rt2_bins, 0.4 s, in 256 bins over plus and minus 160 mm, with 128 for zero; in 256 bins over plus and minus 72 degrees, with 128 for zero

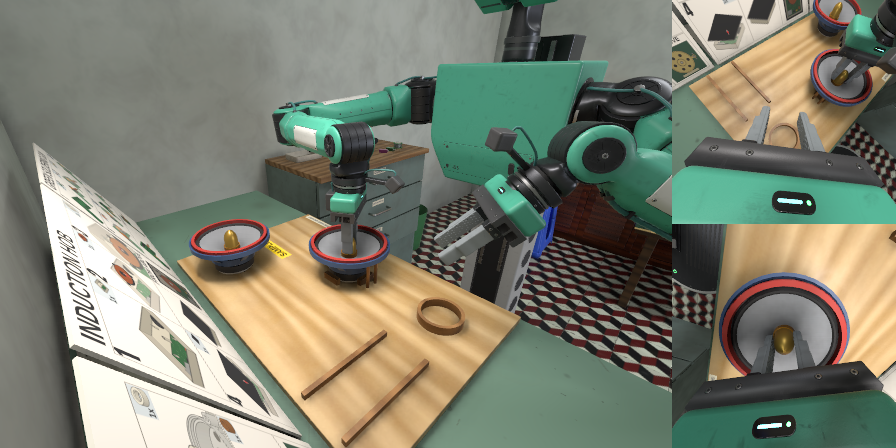R 550 -64 83, -1 0 -100, 84 54 -1, 27. L 559 156 170, 45 -55 -70, -77 -64 0, 41. Base. Camera 956 361 411, -59 -68 -43, -75 66 -1

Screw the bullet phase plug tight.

0 128 129 128 128 128 45 209 128 128 128 128 128 128 161 128 128 128
